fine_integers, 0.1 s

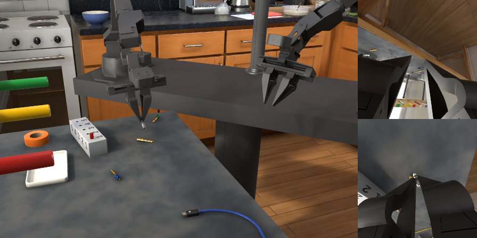R 438 -146 59, 6 15 -99, -71 70 7, 5. L 309 159 114, 60 -22 -77, 33 94 -2, 23. Camera 1178 315 433, -83 -39 -40, -43 90 0
43762,-14573,5897,-11685,27912,1791,524,30852,15933,11433,4014,24276,-1645,2326

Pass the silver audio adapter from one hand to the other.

44477,-13556,5871,-9934,28468,968,0,30845,15900,11435,4017,24273,-1648,2316
